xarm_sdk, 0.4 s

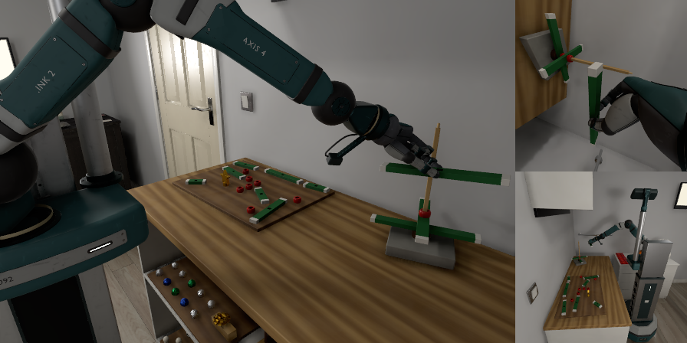R 452 641 1097, 78 25 -57, -31 95 0, 11, tips 16 29 124, 16 65 125, 7 45 62. Base. Camera 704 23 1322, -74 58 -35, 63 78 -4
arm.set_servo_cartesian([452.3, 641.5, 1096.7, 180.0, 55.3, -162.0])
arm.set_gripper_position(95)
arm.move_thumb(16.5, 29.4, 124.1)
arm.move_index(15.5, 64.8, 125.4)
arm.move_middle(6.8, 45.4, 62.3)
base.move(0.0, 0.0, 0.0)

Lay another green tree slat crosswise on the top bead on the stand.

arm.set_servo_cartesian([410.9, 722.9, 1157.9, 180.1, 53.4, -157.3])
arm.set_gripper_position(0)
arm.move_thumb(17.2, 44.1, 120.0)
arm.move_index(17.8, 50.0, 120.7)
arm.move_middle(6.8, 45.0, 62.7)
